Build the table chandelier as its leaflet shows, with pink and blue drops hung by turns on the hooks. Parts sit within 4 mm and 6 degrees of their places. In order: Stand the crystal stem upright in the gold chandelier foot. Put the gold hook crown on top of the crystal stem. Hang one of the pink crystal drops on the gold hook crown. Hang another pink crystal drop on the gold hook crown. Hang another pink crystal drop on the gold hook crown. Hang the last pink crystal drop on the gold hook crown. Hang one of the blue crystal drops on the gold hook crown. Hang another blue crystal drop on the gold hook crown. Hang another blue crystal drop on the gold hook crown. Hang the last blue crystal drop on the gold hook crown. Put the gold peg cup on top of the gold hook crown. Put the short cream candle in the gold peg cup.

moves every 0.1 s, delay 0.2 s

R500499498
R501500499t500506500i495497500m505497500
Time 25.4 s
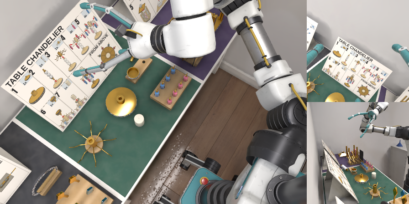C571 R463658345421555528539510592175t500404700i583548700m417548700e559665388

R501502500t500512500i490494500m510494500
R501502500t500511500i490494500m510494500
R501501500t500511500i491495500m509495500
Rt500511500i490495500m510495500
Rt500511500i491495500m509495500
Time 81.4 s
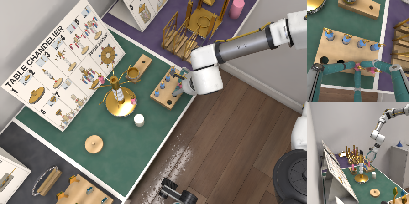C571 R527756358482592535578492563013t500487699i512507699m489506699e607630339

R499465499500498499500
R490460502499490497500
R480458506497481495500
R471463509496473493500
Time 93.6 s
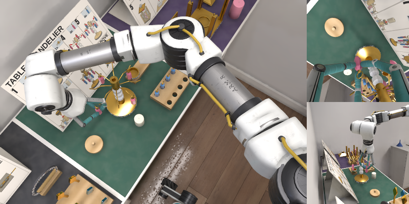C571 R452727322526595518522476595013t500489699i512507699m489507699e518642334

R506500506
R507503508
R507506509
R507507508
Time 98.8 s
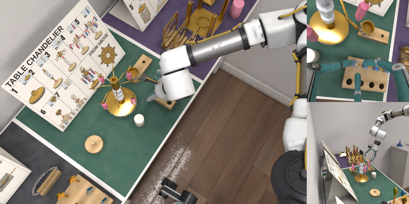C571 R504745349481592534577492564029t500479700i518510700m482510700e594636343

R499527501e489508502
R499528501t500503500i497499500m503499500
R499521501t500505500i495497500m505498500
R500514499t500505500m505497500
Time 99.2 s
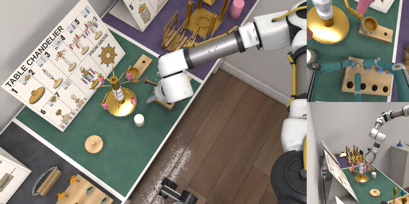C571 R504754350482592534577492563026t500481700i516510700m483510700e590639344

R500507499t500505500i496497500m504497500
R500503499t500505500i495497500m504497500
Rt500505500i499500500m505497500
Rt500503499i495497498m504497498
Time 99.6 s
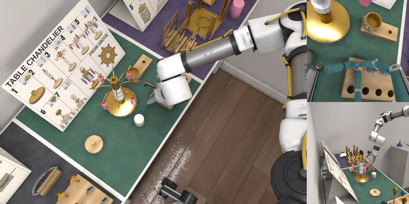C571 R504757350482592534577492563016t500486700i513507700m488507700e589641344

Rt500507497i489494495m509494496
Rt500509496i486492494m511493495
Rt500507497i489494496m509495496
R500498498
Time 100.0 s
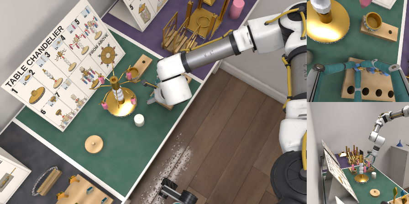C571 R504757350482592534577492563013t500487699i511507699m489506699e589641344

R500493498i490494497
R500485498
R500474499
R500465499500498500500
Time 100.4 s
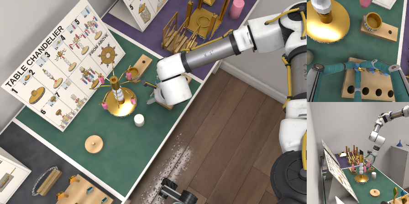C571 R504756350482592535577492563013t500487699i511507699m488506699e589640344

R500460500499491499500
R500459499497482497500
R498462500497474496500
R497466501497469496500i491493496m510496497
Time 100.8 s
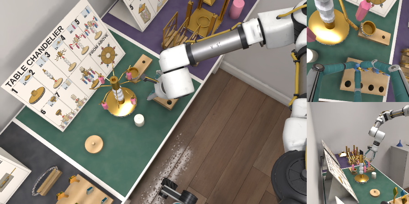C571 R503741350479593530567491573013t500487699i511507699m488506699e596634343

R496471501497467496500
R494474501497466497500
R489476499497467499500t500507498m511496496
R484477498498468500500i490493496
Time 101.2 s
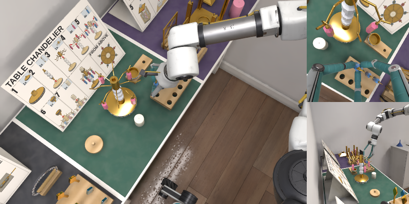C571 R501731350474595517532492594013t500487699i511506699m488506699e602630341

R479484497499474501500t500508498m512495496
R477491496499480501500
R483497496i489492495
R492499497500495500500t500508497
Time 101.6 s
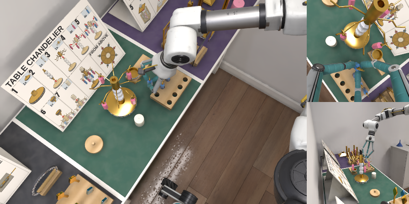C571 R495726349470595507504494600013t500487699i511506699m489507699e601630342

R498499497
Rt500509497i488492495
Rm513494495
hold
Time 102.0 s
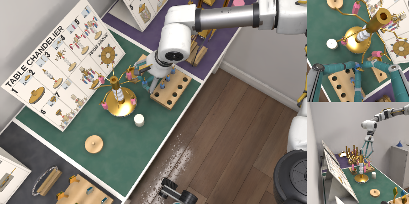C571 R492726348470595506500494600013t500487699i511506699m489507699e599630342

R498499497501500500500i487492495
R495499497502499500500t500510497m514494495
R492499496
R490501497
R489503496
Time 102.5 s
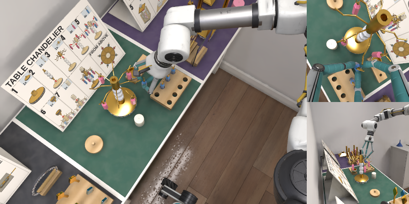C571 R491727348470595507499492600013t500487699i511506699m489507699e598631343

R488505496
R490506496
R491506496
R495506497
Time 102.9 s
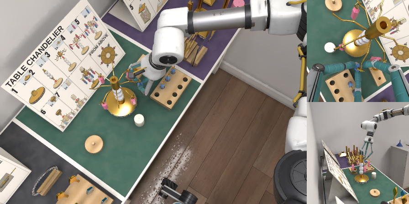C571 R487728347470595507499492600013t500487699i511506699m489507699e593633344

R497505498e498500501
Re498497501
hold
hold
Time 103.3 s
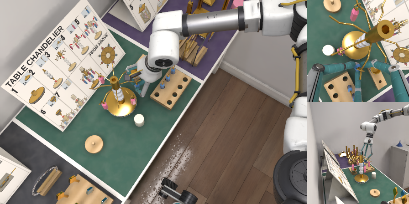C571 R485731347470595507499492600013t500487699i511506699m489507699e591633344

hold
hold
R501499499
Rt500507498i490493496m510495496
